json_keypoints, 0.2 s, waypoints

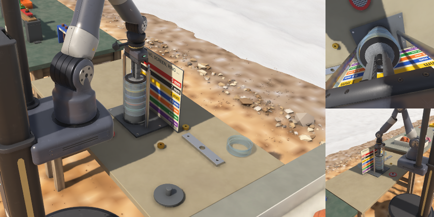R 402 152 225, 1 0 -100, -1 100 0, 15. Base. Camera -382 -1077 975, 51 67 -53, 81 -58 5
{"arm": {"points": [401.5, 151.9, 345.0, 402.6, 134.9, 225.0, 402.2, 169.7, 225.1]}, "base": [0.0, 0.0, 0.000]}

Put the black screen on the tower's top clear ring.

{"arm": {"points": [401.1, 152.2, 337.9, 402.3, 138.8, 217.9, 402.0, 166.7, 218.0]}}
